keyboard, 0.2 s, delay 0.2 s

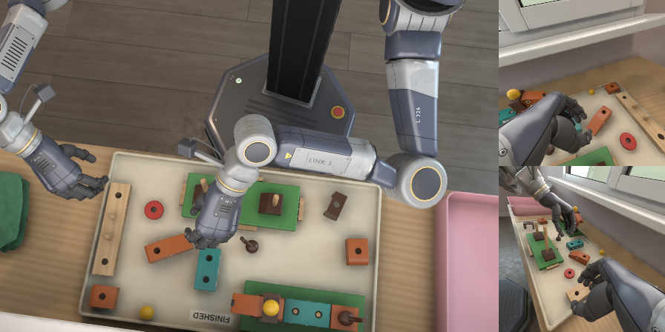R -302 913 268, 36 91 20, 49 0 -87, 35, tips 15 22 124, 21 72 126, 4 73 125, -12 70 122, -27 72 109. L -104 912 163, -44 90 5, 11 0 99, 24, tips 15 -27 124, 21 -66 125, 4 -66 125, -13 -67 121, -28 -68 109. Base. Camera 1053, 0 96 29, 100 0 0

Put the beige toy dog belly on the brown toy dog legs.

R> d2 f1 s13 k2 q8 j2 x15 thumb 0 7 -1 index 0 -4 -1 L> d38 s5 j2 x1
